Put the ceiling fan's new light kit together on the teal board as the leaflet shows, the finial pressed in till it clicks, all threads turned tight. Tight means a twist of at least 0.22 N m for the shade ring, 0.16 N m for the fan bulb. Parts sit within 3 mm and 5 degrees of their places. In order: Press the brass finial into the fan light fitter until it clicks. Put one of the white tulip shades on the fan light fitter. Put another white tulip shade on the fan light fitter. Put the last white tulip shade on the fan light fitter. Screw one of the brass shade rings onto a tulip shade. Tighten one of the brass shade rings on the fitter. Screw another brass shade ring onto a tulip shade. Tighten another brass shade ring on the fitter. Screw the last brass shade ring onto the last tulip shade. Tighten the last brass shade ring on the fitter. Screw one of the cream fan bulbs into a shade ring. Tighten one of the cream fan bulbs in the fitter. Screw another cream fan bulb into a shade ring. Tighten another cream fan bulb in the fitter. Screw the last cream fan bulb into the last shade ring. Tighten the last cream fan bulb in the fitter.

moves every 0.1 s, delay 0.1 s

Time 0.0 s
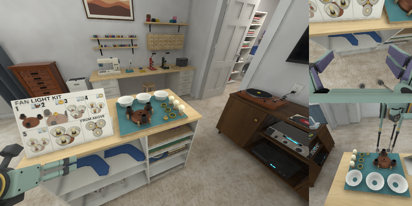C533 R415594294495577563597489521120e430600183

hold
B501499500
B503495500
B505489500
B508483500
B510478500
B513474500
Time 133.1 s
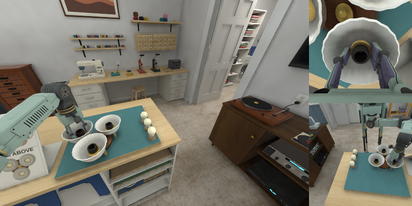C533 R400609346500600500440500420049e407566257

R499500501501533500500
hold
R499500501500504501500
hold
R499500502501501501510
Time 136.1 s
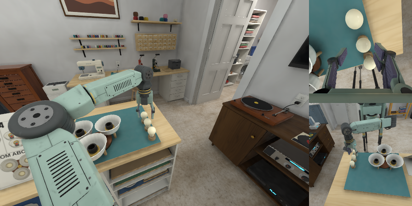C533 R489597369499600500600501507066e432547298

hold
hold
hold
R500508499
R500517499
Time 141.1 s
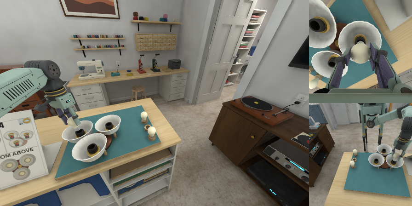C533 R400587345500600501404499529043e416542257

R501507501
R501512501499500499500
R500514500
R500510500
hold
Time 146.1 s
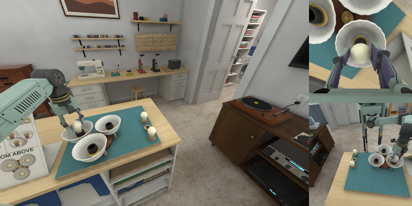C533 R400594346500600499450500413050e410556259

R500499500500445500500
R500500500500445500500e504487499
R500500500500444500500
R500500500500445500500
R499500500500444500500
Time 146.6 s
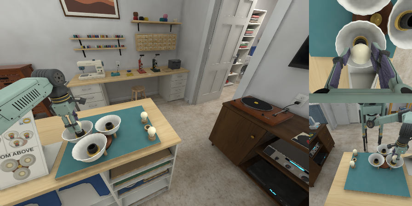C533 R400594346500600500549500413050e412550258

R500500500499445500500
R500499500499444500500e503494500
R500499500500445501500e500500500
R499500499500445501500
R500500500500445500500e500500499
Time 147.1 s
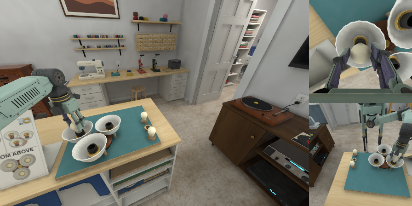C533 R400594346500600499599500487050e413547258

R500500500500445500500e500500500
R500500500500445500500e500500499
R500500500500444500500e499502500
R500500500500445500500
R500500500499445500500e500501501
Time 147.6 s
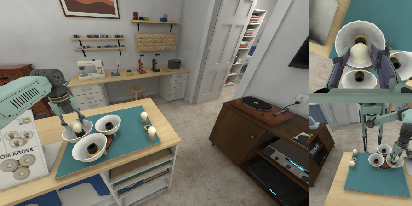C533 R400594346501600500553500585050e413546258

R500499500499444501500e499502501
R500500500500457501500
R500500500500480500500
hold
R500500500500499500500
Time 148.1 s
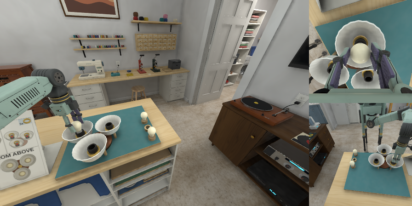C533 R400594346500600499486501599050e413546258

R500500500500500500487
R500500500
hold
hold
hold
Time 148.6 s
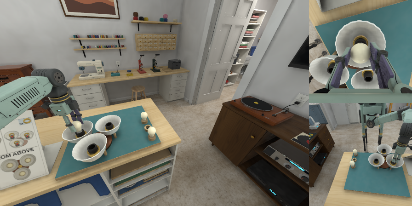C533 R400594346500600499486501599044e413546258

hold
R500501501500500500490
hold
R500501501500512500500
R500501501500533500500
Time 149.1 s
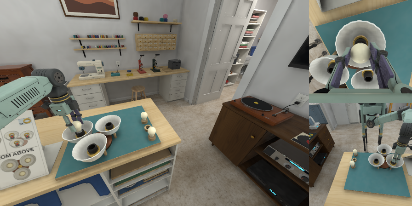C533 R400594346500600499488501599044e413546258

R500501501500549500500
R500501501501553500500
R500501501501555499500
R500501501500555499500
R500501501500554499500
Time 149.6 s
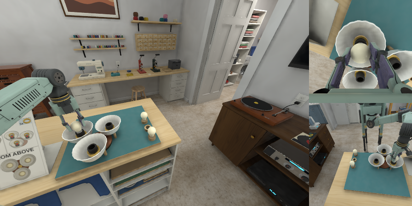C533 R400594346500600499563501578043e412551258

R500501501500554499500
R500501500500554499500
R500501500500554499500
R500501500500554499500
R500501501500553499500e499505501
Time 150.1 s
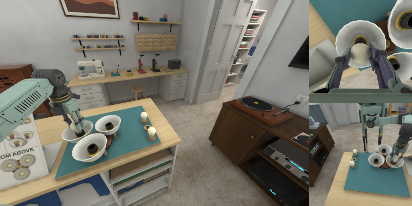C533 R400594346499600499599501488043e410556259

R500501501500555499500e501498500
R500501500500555499500
R500501500500554499500
R500501500499552499500e500502502
R500501500499553499500e502494500
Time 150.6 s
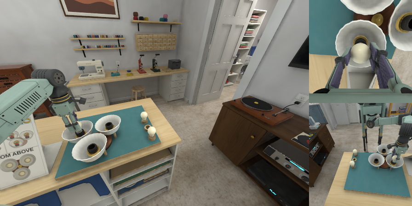C533 R400594346499600500534500406043e409557259

R500501500499553499500
R500501500499554499500
R500501501499554499500e500502503
R500501501499554500500e502495501
R500501501499554500500
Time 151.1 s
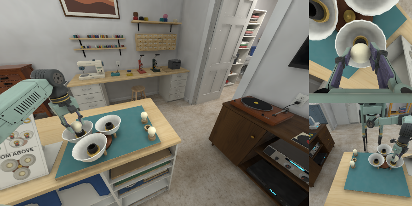C533 R400594346500600500448500415043e409557259

R500501501500542500500
R500501501500521500500
hold
hold
R500501501500500501510
